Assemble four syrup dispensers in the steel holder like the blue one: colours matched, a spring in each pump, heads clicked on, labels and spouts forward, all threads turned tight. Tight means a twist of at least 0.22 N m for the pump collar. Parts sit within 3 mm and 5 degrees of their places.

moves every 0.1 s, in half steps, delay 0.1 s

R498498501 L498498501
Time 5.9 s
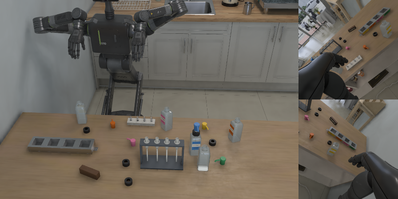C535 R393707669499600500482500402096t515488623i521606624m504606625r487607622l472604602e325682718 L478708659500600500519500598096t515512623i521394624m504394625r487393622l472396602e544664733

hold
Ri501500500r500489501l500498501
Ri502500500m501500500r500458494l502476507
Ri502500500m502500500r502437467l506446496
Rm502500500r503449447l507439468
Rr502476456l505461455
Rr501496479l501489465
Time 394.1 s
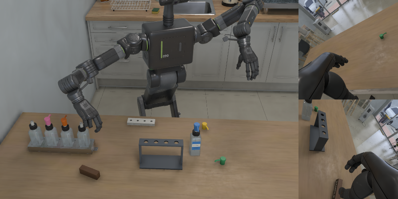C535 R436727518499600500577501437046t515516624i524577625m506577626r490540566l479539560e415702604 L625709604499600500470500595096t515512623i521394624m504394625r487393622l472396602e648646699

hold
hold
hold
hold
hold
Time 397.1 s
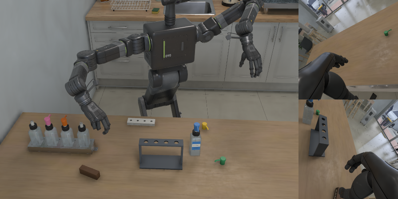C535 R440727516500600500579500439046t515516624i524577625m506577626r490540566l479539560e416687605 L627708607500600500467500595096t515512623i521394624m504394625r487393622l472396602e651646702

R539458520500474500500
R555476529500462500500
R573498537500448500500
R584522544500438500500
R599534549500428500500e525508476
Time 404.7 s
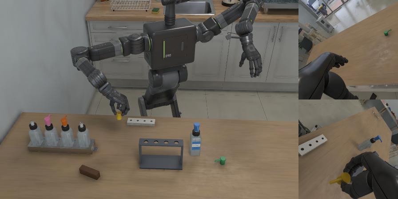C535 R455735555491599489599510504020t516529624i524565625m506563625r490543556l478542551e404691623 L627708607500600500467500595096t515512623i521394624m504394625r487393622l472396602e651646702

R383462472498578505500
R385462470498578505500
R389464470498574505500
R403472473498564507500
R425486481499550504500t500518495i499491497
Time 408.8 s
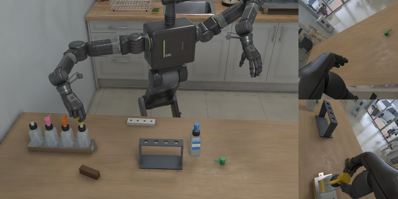C535 R410735545500600498567499426020t516528624i524563624m506562624r490543556l478542551e398690638 L627708607500600500467500595096t515512623i521394624m504394625r487393622l472396602e651646702

hold
R502512499t502525491i498490497
R502518499t503527491i498489497m499489496
R501524502t503528490
R500528500
R499528498
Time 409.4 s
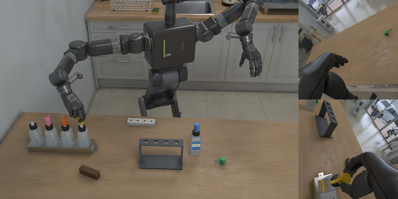C535 R410736546500600497567498426019t516528624i523563624m505561624r490543556l478542551e398689639 L627708608500600500467500595096t515512623i521394624m504394625r487393622l472396602e651645702

Rt502527490i498488496m501489496
R500514500
R500508500
R501502497
R501496497
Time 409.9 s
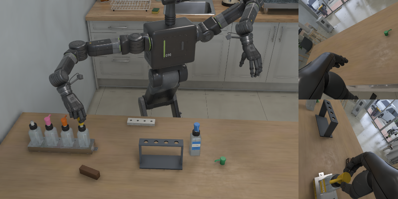C535 R410737546500600498567499426019t516529624i524564625m506562624r490543556l478542551e398689638 L627708608500600500467500595096t515512623i521394624m504394625r487393622l472396602e651646702

hold
hold
hold
hold
hold
R506498498
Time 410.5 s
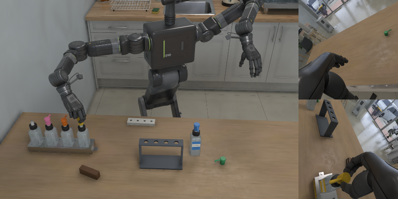C535 R409736545500600499567499426019t516529624i524564625m506563625r490543556l478542551e398689638 L627708607500600500467500595096t515512623i521394624m504394625r487393622l472396602e651646702

R508498497
R508498497m499487494
hold
hold
hold
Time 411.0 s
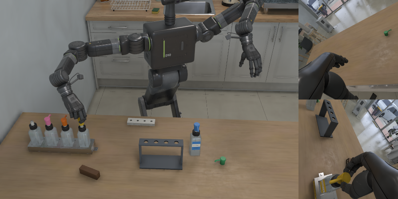C535 R410736545500600499567499426019t516529624i524564625m506562624r490543556l478542551e398689638 L627708607500600500467500595096t515512623i521394624m504394625r487393622l472396602e651646702

R503498501500496500500
R503498501500494500500
hold
R504498499500498500500
hold
hold
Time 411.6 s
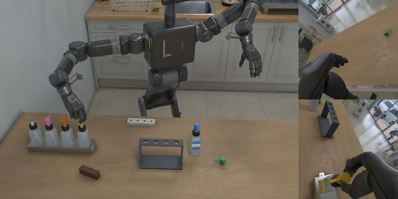C535 R410736545500600499570499428019t516529624i523564625m505562624r490543556l478542551e398690637 L627708607500600500467500595096t515512623i521394624m504394625r487393622l472396602e651646702

Rt501520493i499491497m500491496
Rt500507498i500497499m500497499
Rt500499500i500501500m500501500
Rt500499500m500501500
Rt500498500i499502500m500502500
Rt500498500i500502500m500502500
R502496499i500502500m500502500
R502490499i500501500
R503484501i500499500
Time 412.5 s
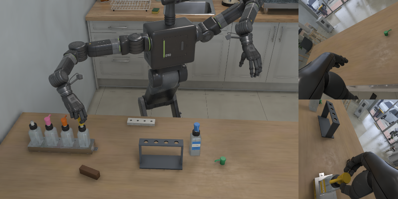C535 R410736545500600499570499428026t516525624i524568625m505566625r490543556l478542551e398690637 L627708607500600500467500595096t515512623i521394624m504394625r487393622l472396602e651646702

R503478501
R503476501502500499500
R502482499t499500500m500501500r500500503l500499501
Ri500501500m501502500r500499504l501498505
Rr500496505l500498504
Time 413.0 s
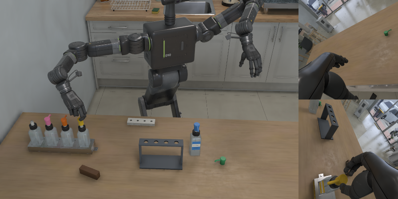C535 R410732545500600500570500428026t516525624i524567625m505567625r490543557l478541551e398689637 L627708607500600500467500595096t515512623i521394624m504394625r487393622l472396602e651646702

Rr500498505l501498506
Rt499502500i500498500m500498500r500499506l501499505
R502498499t499504500i500496500m500496500
R501498497t500504500
R501498496t500504500i500496500m500496500l500500501
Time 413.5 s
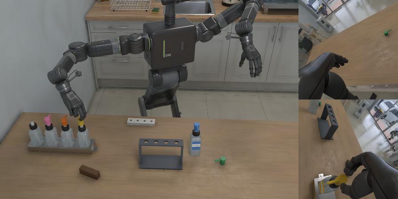C535 R410732545500600500570499428024t515527624i524566625m506566625r490540565l479539559e398689636 L627708607500600500467500595096t515512623i521394624m504394625r487393622l472396602e651646702

R499496496t500504500i500496500m500496500
R499496496501500502500i500496500m500496500
Rt500503500i500496500m500496500
R502498499t500503500i500496500m500496500
Rt500504500i500496500m500496500
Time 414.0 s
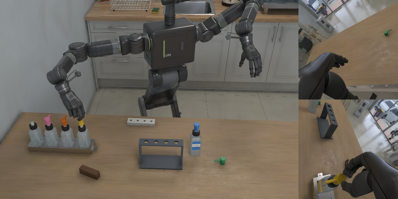C535 R409732544500600500570500428013t515532624i524560625m506560625r490540566l479539560e399689635 L627708607500600500467500595096t515512623i521394624m504394625r487393622l472396602e651646702

Rt500504500i500496500m500496500
Rt500504500i500496500m500496500
Rt500504500i500496500m500496500
Rt500504500i500495500m500496500
R502500499t500504500m500497500
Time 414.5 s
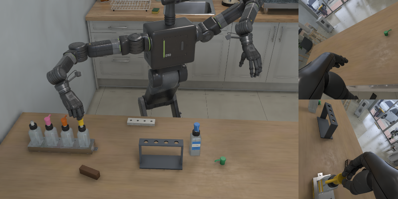C535 R409732544500600500570500428001t515538624i524554625m506554625r490540566l479539560e399689635 L627708607500600500467500595096t515512623i521394624m504394625r487393622l472396602e651646702

R502504499t500504500m500498500
R502510499t500502499
R500512500t501509497i499495498m500495498r500500498l500500498
R498518501t501516494i498492497m499492496r500500497l501500497
R496526501t502520492i497491496m499491495
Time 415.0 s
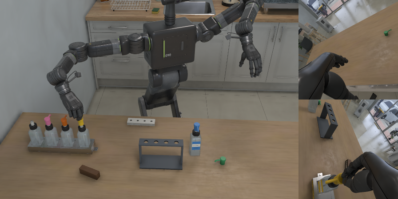C535 R409733544500600500570499428000t515541624i524550625m506551625r490540566l479539559e399689635 L627708607500600500467500595096t515512623i521394624m504394625r487393622l472396602e651646702

R494532502r500500497l501501497
R492538501r500500497
R490542502l501500498
R490546502r500500497l500500498
Rl500500498
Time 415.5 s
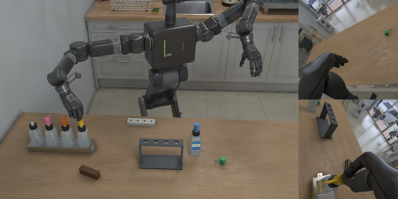C535 R409734544501600498569498428000t515543624i523548624m507549624r490540561l479540555e399690635 L628708608500600500467500595096t515512623i521394624m504394625r487393622l472396602e651646702

R492536501r500501497l500500498
R494528500l500501498
R496516499r500501498
R500504500
R503492501r500501499l500501499
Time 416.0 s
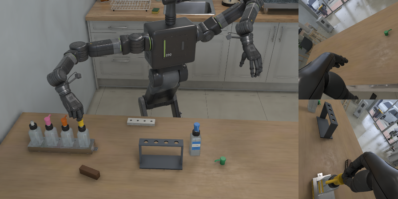C535 R409734544501600499570499428000t515543623i523549625m507549624r490541557l479540552e399690635 L627708608500600500467500595096t515512623i521394624m504394625r487393622l472396602e651645702

R503484501
R503480501r499501499l500501499
R504484501r499501499
R504492501
hold
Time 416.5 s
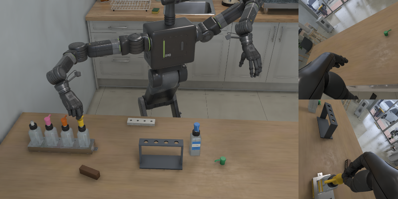C535 R409731544500600500570500428000t515543623i523549625m507549624r490542556l478542551e399689635 L627708607500600500467500595096t515512623i521394624m504394625r487393622l472396602e651646702

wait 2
Rt502514494i498493497m499494497r500501499
Rt501505498i500498499m499499499r500501498l500501498
Rt501501499i501500500m499501500r500501500l501500500 Li501500500r500508501l500501501
Rt501501499r500499502l501499502 Li502500500m501500500r500538496l502520507
Rr500499504l501498504 Li502500500m502500500r502563471l505552498
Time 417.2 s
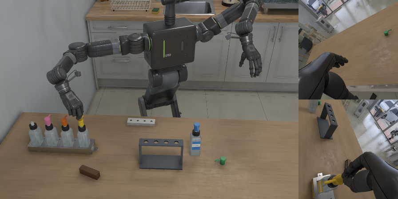C535 R409731544500600500570500428000t515542623i524550625m506550624r490543555l478542550e399689635 L627708607500600500467500595096t515512623i521394624m504394625r487395622l472396602e651646702

Rm500499500r500498504 Lr502554450l507562471
Rl500499502 Lr502527451l505541452
Lr501505473l502514464
Rr500500501l501500501 Ll500499485
Rl501500501 Lr500499497l501500497
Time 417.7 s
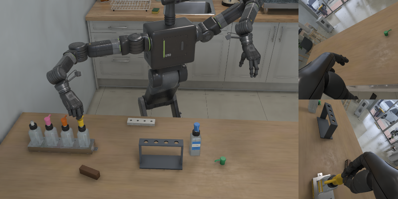C535 R409731544500600500570500428000t515542623i524550625m506550625r490541560l478540554e399689635 L627708607500600500467500595096t515512623i523394624m506394625r490460569l478462566e651646702

R507486502i499498500 L508500504500498500500t500495501i501509501m500506500l501500496
R512464504m500499500 L512500509500494500500t500489501i501514501m500511500
R531454510i499498499 L521498518500488500500t500489501i500514500m500512500
R557458516500498500500 L532498529500480500500t500488500i500511500m500512500
R584466525m501499499 L542498540500474500500t500488500i500512500m500512500
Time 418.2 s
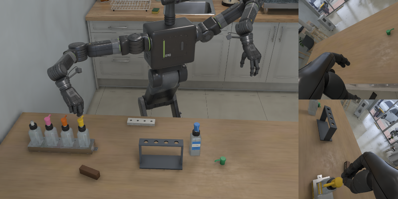C535 R412726545500600500570500428000t515541623i524550626m506550625r490541560l479540555e398689636 L629708609500600500463500593082t515503624i524408625m506404625r490460566l479461560e651646704

R607470531500496500500 L552498549500468500500t500487500i500512500m500512500
R621472535 L560496555500462500500t500488500i500505500m500512500
R626474535500496500500m500499500 L565496562500458500500t500496500i500504500m500505500
R624474536 L568496565502456499500t500497500m500504500
R623474534502496499500t501503500 L571496566502454499500t500498500
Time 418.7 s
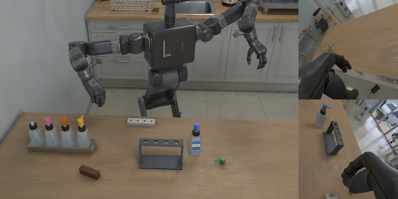C535 R443717554499600500572500431000t515541623i524550625m507550625r490541560l479540555e398688638 L644707624500600499433500575050t515486624i524422625m506421625r490460566l479461560e654658720

R622474532 L570496564502454499500t501485498i499507499m500508498r500500498l500499498
R625476533500496500500t501503499 L570498564502454499500t500499500i500501500m500501500r501500500l500499500
R623474534499496498500 L567498563502456499500t500501500i500499500r500500501
R620474533 L564496558502458499500t499506501l500500501
R606480529502498499500e532492435 L554496550502464499500i500498500e485490518
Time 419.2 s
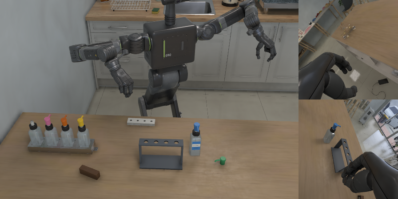C535 R473711563499600500574500433000t516542624i524550625m507550625r490541560l479540555e401689629 L660706639499600499411500545042t515481624i524425625m506424625r490460566l479461560e653665729

R587492524e531488444 L545496543502468499500e479478525
R563506515500498500500 L536496534502476499500
R538526510 L523498523502484499500
R518526504 L513496512499490498500
hold
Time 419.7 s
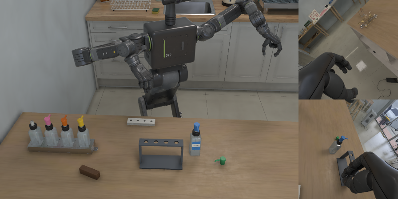C535 R494712569499600500575500434000t516542623i524550625m507550625r490541560l479540555e408688616 L672706650500600500402500520046t515484625i524423625m506423625r490460566l478461560e649661735

hold
hold
R499500498
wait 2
R497500497 L501498496
hold
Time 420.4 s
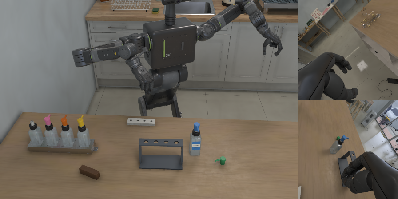C535 R494713569500600500575500434000t516542623i524550625m507550625r490541560l479540555e408688616 L672706651500600500402500519046t515484625i524423625m506423625r490460566l478461560e648661735

hold
R499500498
hold
hold
B499497492
B498491478
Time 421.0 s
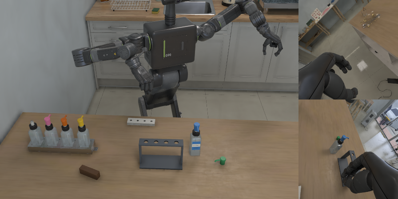C535 R493713569500600500575500434000t516542623i524550625m507550625r490541560l479540555e407688617 L672706650500600500402500519046t515484625i524423625m506423625r490460566l478461560e649661735

B497484461
B495479449
B493475439
B493473433
B493472431
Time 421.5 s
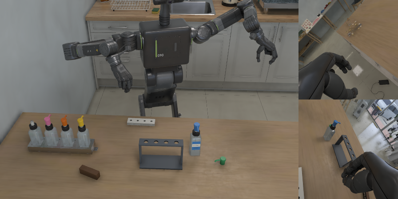C535 R463713576500600500562500422000t516542623i524550625m507550625r490541560l479540555e390688636 L653706624500600500407500537046t515484625i524423625m506423625r490460566l478461560e646661715

B493474437
B494478445
B495483457
B497488470
B499495486
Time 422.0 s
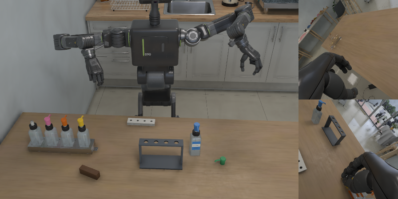C535 R430713592500600500544500410000t516542623i524550625m507550625r490541560l479540555e370688667 L626705600500600500416501555046t515484625i524423625m506423625r490460566l478461560e638661688

B501497490
B502492480
B503485463
B503479449
B504474439
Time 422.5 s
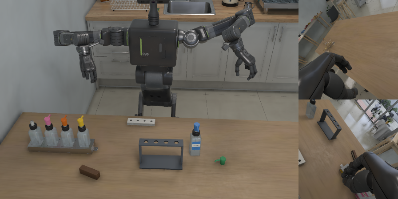C535 R419713599499600500536500407000t516542623i524550625m507550625r490541560l479540555e364688678 L615706588499600500422500562046t515484625i524423625m506423625r490460566l478461560e633661677

B504472433
B504472431
B504474435
B503477443
B502481455
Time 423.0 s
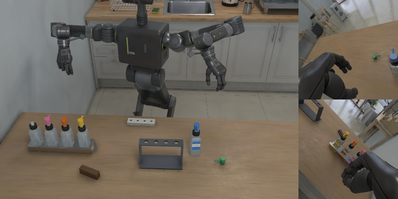C535 R382713625500600500510500400000t516542623i524550625m507550625r490541560l479540555e352688719 L568705563500600500441500581046t515484625i524423625m506423625r490460566l478461560e609661641

B502487468
B502494484
B502497490
B504494482
B508489466
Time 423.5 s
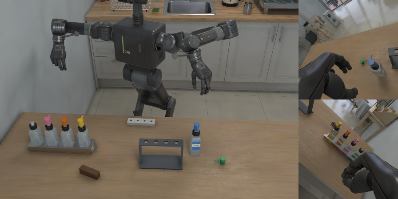C535 R374713634500600500503500400000t516542623i524550625m507550625r490541560l479540555e351688728 L556706558500600500447500585046t515484625i524423625m506423625r490460566l478461560e602661633

B511483451
B513479440
B515476433
B516476432
B515477434
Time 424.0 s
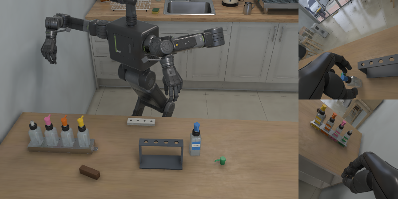C535 R351713660500600500479500402000t516542623i524550625m507550625r490541560l479540555e351688759 L509706544500600500469500595046t515484625i524423625m506423625r490460566l478461560e572661605

B512480442
B510484454
B507490469
B503495484
hold
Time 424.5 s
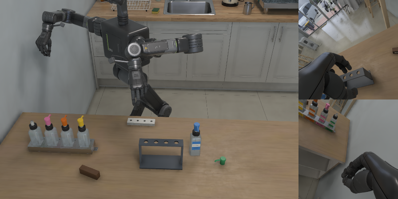C535 R339714680500600500464500407000t516542623i524550625m507550625r490541560l479540555e355688776 L478705541500600500484500599046t515484625i524423625m506423625r490460566l478461560e551661592

hold
hold
hold
hold
L504478499500498500500
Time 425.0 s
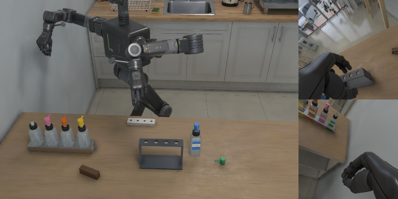C535 R341713679500600500464500407000t516542623i524550625m507550625r490541560l479540555e355688777 L479706540500600500484500599046t515484625i524423625m506423625r490460566l478461560e550661592

L518460496500496500500
L537462491500494500500
L557476486500490500500
L577504483502488499500
L590528478502486499500
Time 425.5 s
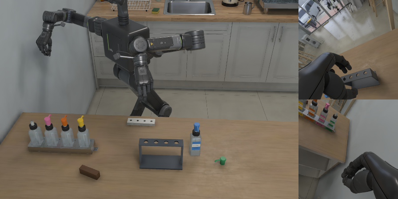C535 R340713680500600500464500407000t516542623i524550625m507550625r490541560l479540555e355688777 L489699538500600500478500598046t515484625i524423625m506423625r490460566l478461560e553659597

L599542475500482500500
L606546474500480500500
L608546476502480499500
L609548473502480499500
L609548473500482500500
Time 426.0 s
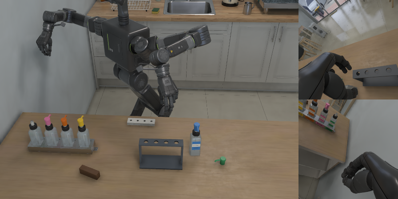C535 R340713680500600500464500407000t516542623i524550625m507550625r490541560l479540555e355688777 L517711532499600501462498593046t515484625i524423625m506423625r490460566l478461560e561659612

L609546473499482498500
L607546474501480497500
L607546474502480499500
L607548474500482500500
L609548473500480500500
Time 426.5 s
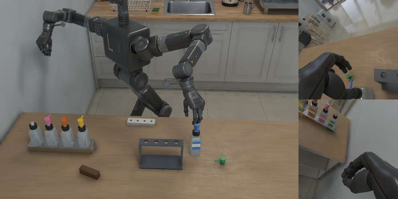C535 R340713680500600500464500407000t516542623i524550625m507550625r490541560l479540555e355688777 L550725524498600502445497584046t515484625i524423625m506423625r490460566l478461560e564662617

L609546473499480498500
L606546474499482498500
L597554475500482500500
L585564477500484500500
L564582483500488500500
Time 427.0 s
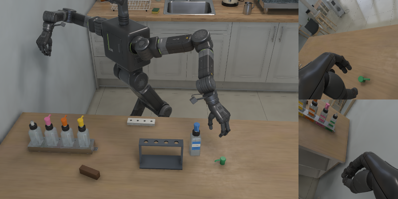C535 R340713680500600500464500407000t516542623i524550625m507550625r490541560l479540555e355688777 L575738518497600503433496574046t515484625i524423625m506423625r490460566l478461560e564667613

L543600489499492498500
L523608492499496498500
L509602495499498498500
L499580498
L496552499
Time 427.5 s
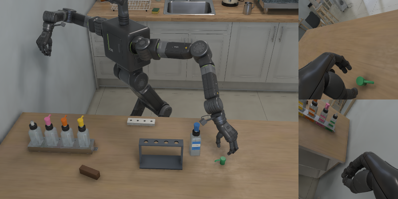C535 R340713679500600500464500407000t516542623i524550625m507550625r490541560l479540555e355688777 L585767516498600503429496571046t515484625i524423625m506423625r490460566l478461560e562679601

L496526499
hold
hold
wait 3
L496496501
hold
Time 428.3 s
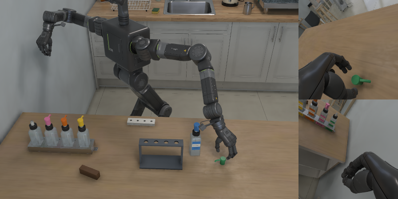C535 R340713679500600500464500407000t516542623i524550625m507550625r490541560l479540555e355688777 L585770516498600503429497571046t515484625i524423625m506423625r490460566l478461560e561680599

hold
hold
L497508499t500494500i500505500m500505500
L497518497
L497526497t500494500m500505500
L497528499t500495500i500504500m500505500
